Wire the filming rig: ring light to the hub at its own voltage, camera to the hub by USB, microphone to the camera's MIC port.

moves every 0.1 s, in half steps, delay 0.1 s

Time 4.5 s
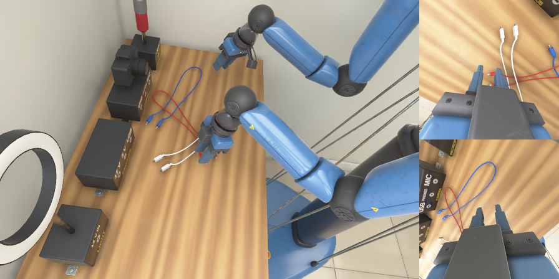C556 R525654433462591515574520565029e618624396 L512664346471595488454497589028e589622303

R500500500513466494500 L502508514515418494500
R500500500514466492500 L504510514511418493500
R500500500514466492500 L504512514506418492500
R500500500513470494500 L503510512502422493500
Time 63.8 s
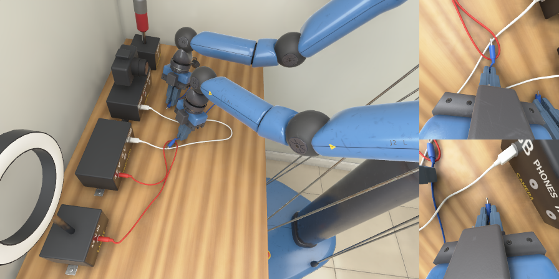C556 R484681408481592466412500548010e571612408 L496681373478596481435500576003e564604329

hold
hold
R499482498 L500494500
R500462500 L502484501
R500430508500506500500 L504470501
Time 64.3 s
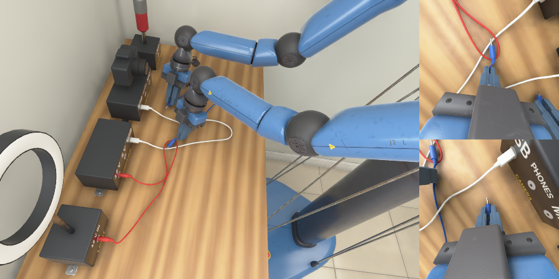C556 R484677408481592466413500548010e572613408 L496679373478596481435500576003e565605329

R502410522500514500500 L509458504
R501436551500534500500 L520460511
R498478579499552498500 L531472517
R497502592500560500500 L536494519
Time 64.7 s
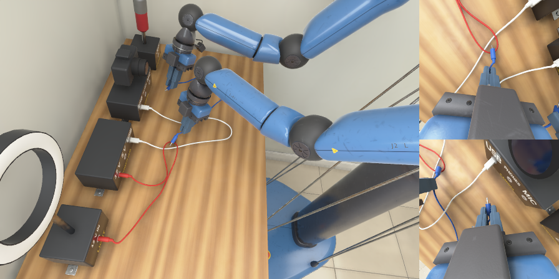C556 R484664419474592472427500568010e575614410 L500672375477596481435500576003e568607328

R496508594500560500500 L534512520
R497508592500560500500 L527526516
R498506587500558500500 L521532511
R501506572500548500500 L516530506
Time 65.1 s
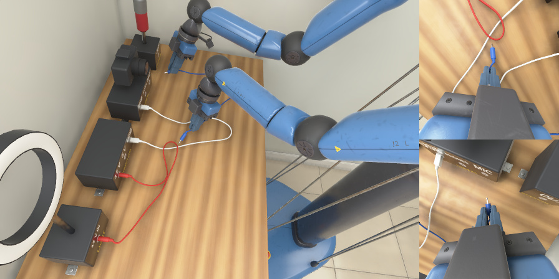C556 R483666439464592485464501593010e577614414 L506677378478596481435500576003e571608329

R500504556502536501500 L512524505
R499502535502524501500 L507516504
R500502516500512500500 L505506503
L502502501
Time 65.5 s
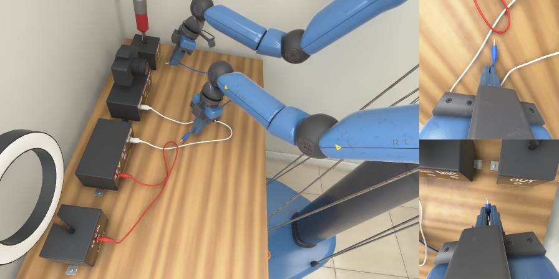C556 R483667448461592493483500599010e577614416 L508680379478596481435500576003e571608330

hold
hold
hold
hold
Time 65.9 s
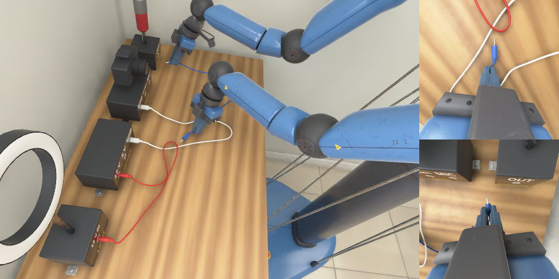C556 R483667448461592493483500599010e577614416 L508681379478596481435500576003e571607330

hold
R500502508500506500500 L500500500500500500519
R500504516500512500500
R498508532500520500500
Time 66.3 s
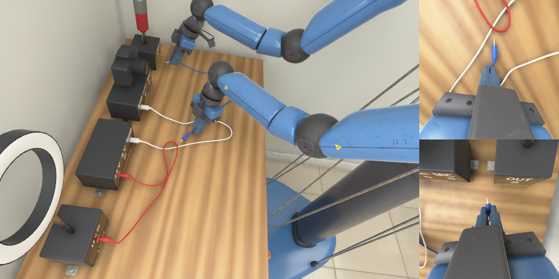C556 R483667449461592495487500599010e577614416 L508681379478596481435500576003e571607330

R493512545502526499500 L500498500
R488516549502526499500 L500492500
R484518548500524500500 L500486500
R478516535500516500500 L500472500
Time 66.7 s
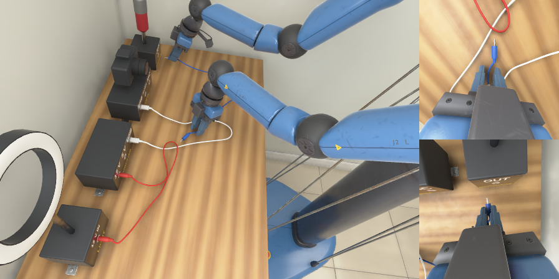C556 R481671460461592502506500600010e573611420 L508679379478596481435500576022e571608330

R475510521 L501460498
R475502509 L501454489
R480498503 L499456482
R484498500500502500500 L497466472
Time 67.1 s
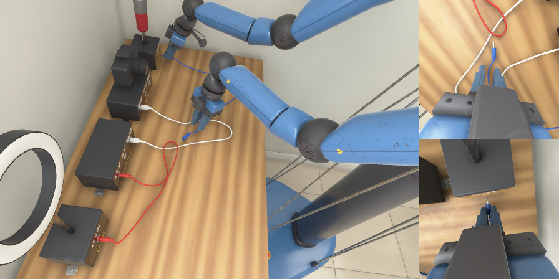C556 R475672463461592504509500600010e568607423 L508670378478596481435500576022e573610327

R484498500 L496480460
R484498500501500502500 L496488453
R480496501 L496492453
R476496502502500506500 L495494456
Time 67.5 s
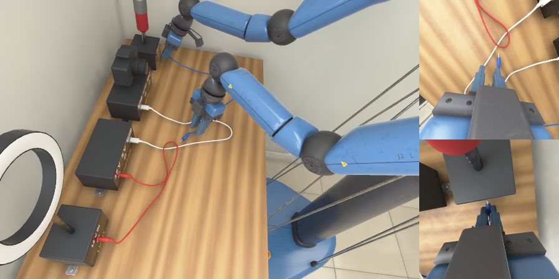C556 R473672463462592504510500600010e565604424 L508666368478596481435500576022e575613321

R472496503 L494496460
R472496503 L495498474
R470494504500500508500 L494500487
hold
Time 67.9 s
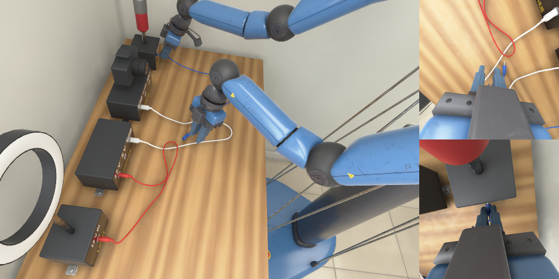C556 R472673463462592504510500599010e563602425 L508665362477596481435500576022e577615317

hold
hold
hold
hold
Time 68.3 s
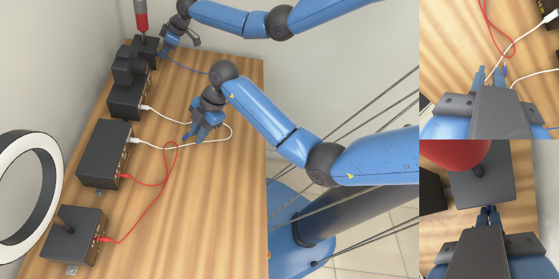C556 R471672463461592504510500599010e563602425 L507665362477596481435500576022e577615317

hold
L492502500
L490504501
hold
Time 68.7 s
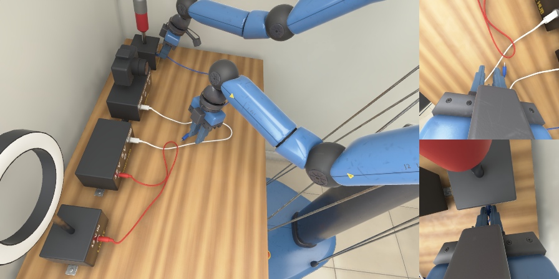C556 R471672463461592504510500599010e563602425 L507665362477596481435500576022e576615317

L494504500
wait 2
R484496502501500504500
R490498501
R498498499501500502500
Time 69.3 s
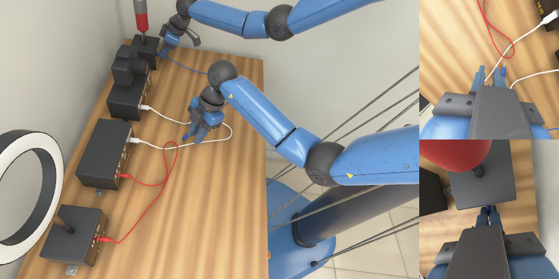C556 R471672463461592504510500599010e563603424 L506666362478596481435500576022e576615317

R502498499
R503498497500498500500
hold
hold
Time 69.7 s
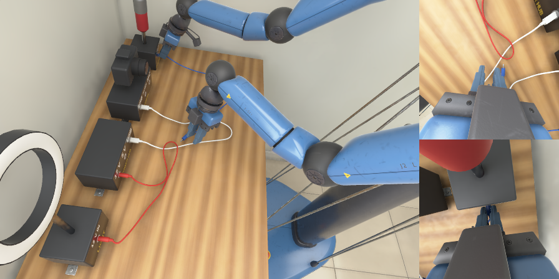C556 R471672463461592504510500600010e564604424 L505666362478596481435500576022e576615317

R501500498500500500518 L500500492511502501506
L497500482524502504500
L495500466541502508500
L494500460553504511500
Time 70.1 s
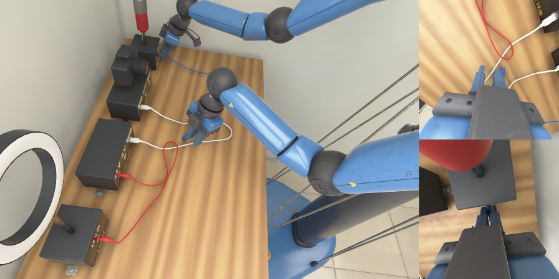C556 R471672463461592504510500600011e564603424 L505666358475597498436485575028e581619309

R504498499 L494498469542504510500
R502494499 L495496483522502506500
R506486500 L498498494509502504500
R514474498500498500500
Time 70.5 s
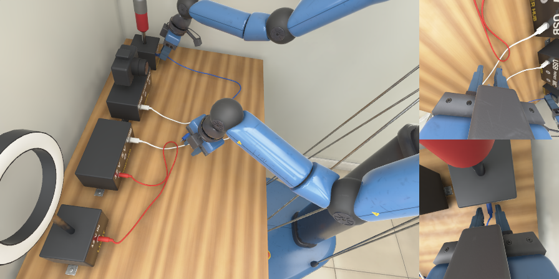C556 R472671463461592504510500600028e565604423 L504666353470593519439466572028e589622300

R527454478500492500500
R536444449500484500500
R538462416499474498500
R533488392499466498500
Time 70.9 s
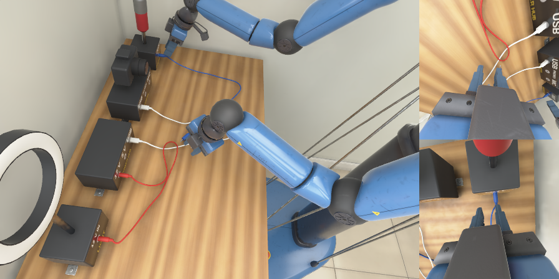C556 R479661453461592500498500600028e573612417 L504666354470593519439466572028e589622300

R531504382499462498500
R528508381499462498500
R529508383499462498500
R529508385499462498500
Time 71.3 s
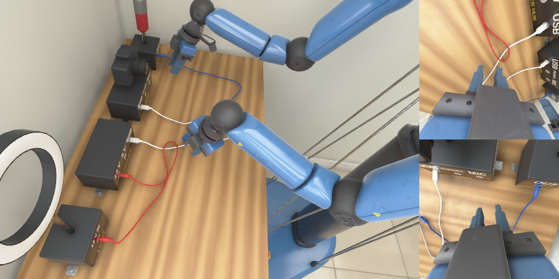C556 R486662427464593489470499596028e582617408 L504666354470593519439466572028e589622300

R531506384499462498500
R531504382499462498500
R531506384500462500500
R532510386500462500500
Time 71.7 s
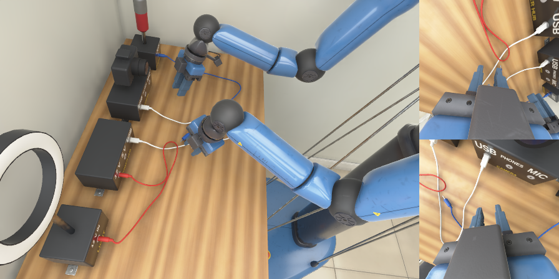C556 R492664401469593480444499583028e589620401 L504666353470593519439466572028e589622300

R530516388499464498500
R528524395499466498500
R523530415499472498500
R517532440500480500500
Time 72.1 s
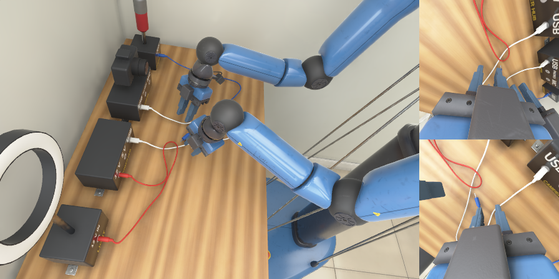C556 R498669379476594474425500567028e592621396 L504666354470593519439466572028e589622300

R509522464498488501500
R504512482
R502504493500498500500
hold
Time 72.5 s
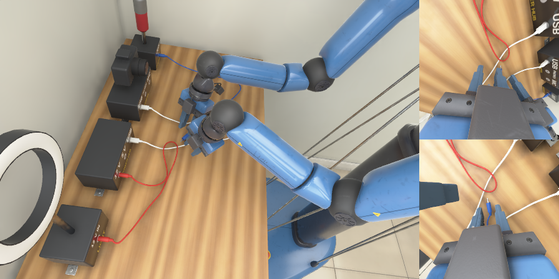C556 R500672374477593472422500562028e593621395 L504666354470593519439466572028e589622300

hold
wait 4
L502498501
L504496501
hold
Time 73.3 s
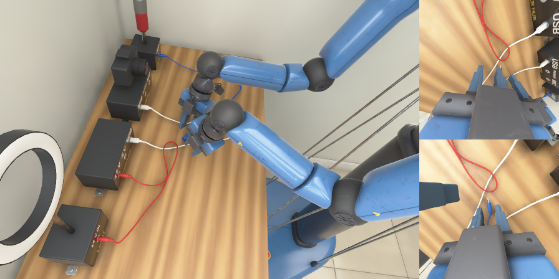C556 R500672374478593472422500562028e593621395 L505665354470593519439466572028e589622300

hold
hold
R500506500
R501516502498500501500
R502526501
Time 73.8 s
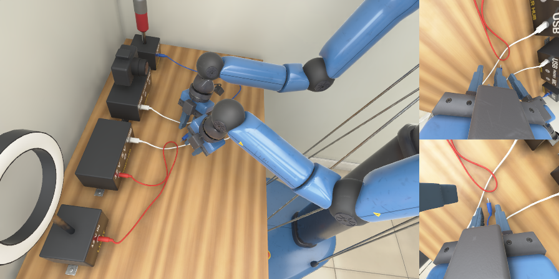C556 R500674374477593472422500562028e593621396 L505665354470593519439466572028e589622300

R502532499498502501500
R501528498
R502520499
R500512500
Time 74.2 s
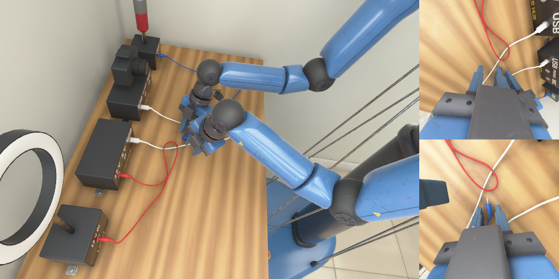C556 R500680374477593471422500563028e593622396 L505665354470593519439466572028e589622300

R500506500
hold
hold
hold
R500500500501500502472
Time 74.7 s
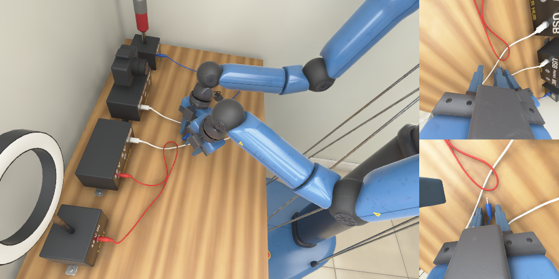C556 R500681374477593471422500563028e593622396 L505665354470593519439466572028e589622300

hold
hold
hold
hold
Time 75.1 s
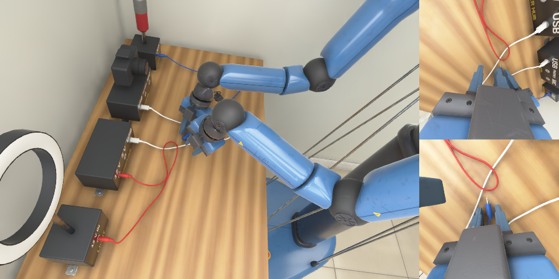C556 R500681374476593471422499563017e594622396 L505665354470593519439466572028e589622300

hold
hold
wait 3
R500486500
R500466500
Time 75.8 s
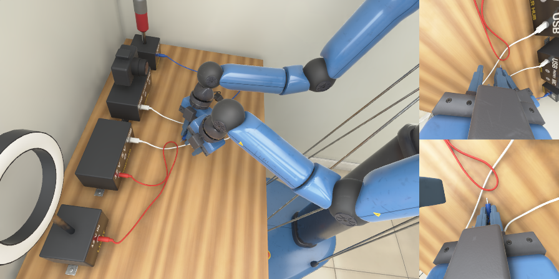C556 R500681374476593471422499563011e594622396 L505665354470593519439466572028e589622300

R499436502
R497416511499506498500
R484436535499524498500
R473470561500542500500
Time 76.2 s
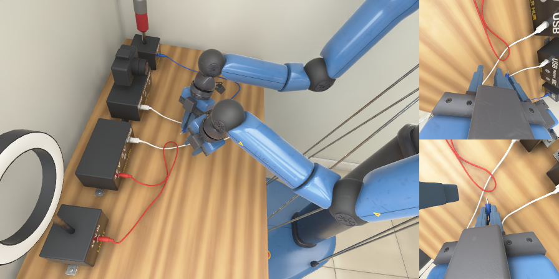C556 R499666376475593472425500566011e593621396 L505665354470593519439466572028e589622300

R466494575500550500500 L500500500
R464504576500552500500
R466508575501550502500
R471508572501548502500
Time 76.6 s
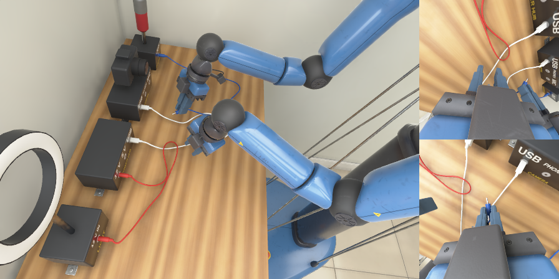C556 R492665392467593483454500589011e590621398 L505665354470593519439466572028e589622300

R477506560500542500500
R481504544500532500500
R489502528502520499500
R493500514502510499500
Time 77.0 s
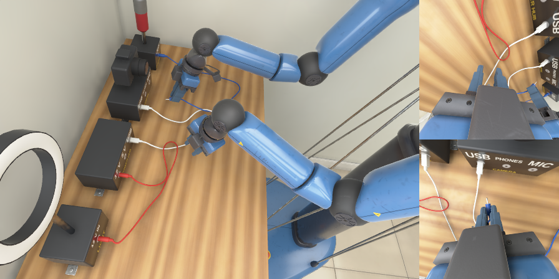C556 R487667404463593493481500598011e588620400 L505665354470593519439466572028e589622300

hold
hold
hold
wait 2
R496502509500504500500
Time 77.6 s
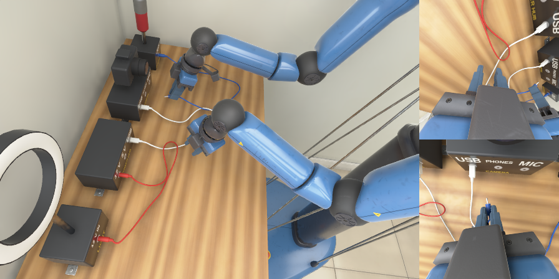C556 R487667405463593494484500599011e587620400 L505665354470593519439466572028e589622300

R492504523500510500500
R482508542500518500500
R474512559500526500500
R467514563501526502500
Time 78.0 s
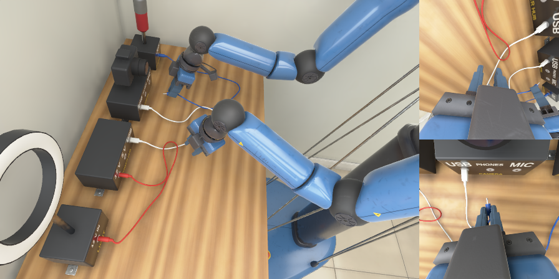C556 R484668411463593498494500600011e583618402 L505665354470593519439466572028e589622300

R466518559500522500500
R464516545500516500500
R466510530501510502500
R473504513
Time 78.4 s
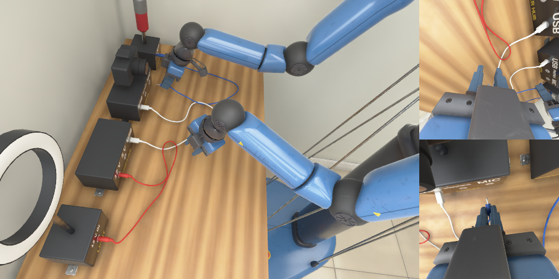C556 R476672423463593503509500600011e575615405 L505665354470593519439466572028e589622300

R477500506
R480498501
R482500501
R482500501
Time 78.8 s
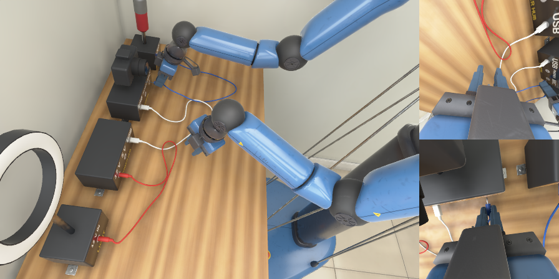C556 R471672424462593504510500600011e570612406 L505665354470593519439466572028e589622300

R480498501501500502500
R476496502501500504500 L500500500
R472494503502500506500
R470494504
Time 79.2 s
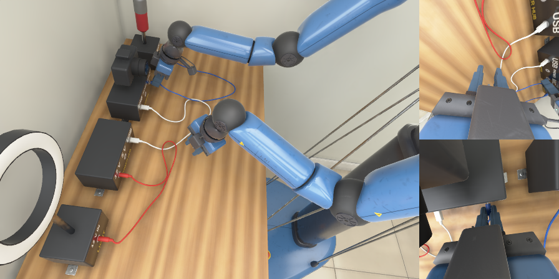C556 R469673424463593504510500600011e568610407 L505665354470593519439466572028e589622300

R470494504
R470494504500500508500
hold
hold
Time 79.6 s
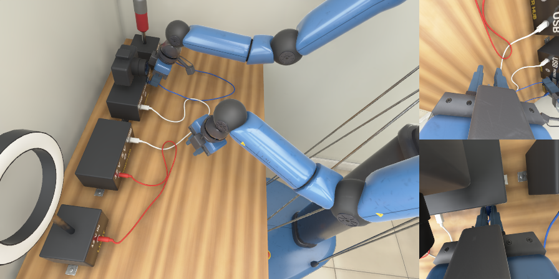C556 R468673425463593503509500600011e566609407 L505665354470593519440466572028e589622300

hold
R484496502502500506500
R490496501
R496496501501500504500
